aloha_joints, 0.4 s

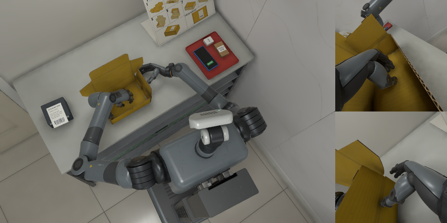R joints 18 14 -19 77 81 -44 25, 598 2 66, -14 97 -21, 96 8 -27, 83, tips 16 -3 124, 28 98 124, 6 95 124, -17 95 121. L joints 27 49 -45 95 90 -53 -55, 517 137 21, 0 -11 -99, -17 98 -11, 25, tips 17 -28 123, 26 -70 125, 6 -70 125, -15 -70 121. Torso joints 724. Base. Camera -86 245 1572, 28 -18 -94, -44 -90 4
[0.478, 0.862, -0.789, 1.653, 1.568, -0.920, -0.962, 0.26, 0.017, -0.028, 0.123, 0.026, -0.070, 0.125, 0.006, -0.070, 0.125, -0.015, -0.070, 0.121, 0.307, 0.237, -0.324, 1.349, 1.416, -0.773, 0.441, 0.86, 0.016, -0.003, 0.124, 0.028, 0.098, 0.124, 0.006, 0.095, 0.124, -0.017, 0.095, 0.121, 0.724, 0.000, 0.000, 0.000]

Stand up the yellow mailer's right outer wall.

[0.469, 0.854, -0.789, 1.627, 1.580, -0.919, -0.992, 0.48, 0.015, -0.007, 0.124, 0.026, -0.070, 0.125, 0.006, -0.070, 0.125, -0.015, -0.071, 0.121, 0.527, 0.215, -0.318, 1.073, 1.586, -0.974, 0.127, 0.82, 0.017, -0.001, 0.123, 0.028, 0.095, 0.124, 0.006, 0.095, 0.124, -0.017, 0.095, 0.121, 0.723, 0.000, 0.000, 0.000]
